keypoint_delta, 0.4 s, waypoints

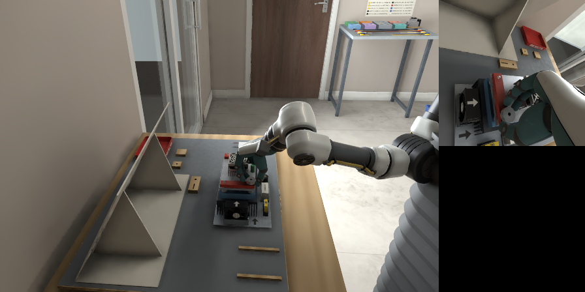R 71 513 674, 0 100 0, -76 0 65, 24, tips 15 27 124, 24 66 125, 6 66 125, -10 41 65, -22 39 59. Base. Camera 1466, -1 52 85, 100 2 0

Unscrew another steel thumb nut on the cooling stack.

R500501500496499504504499497t500505500i499496500m500495500r500499501l500500500 B500500500
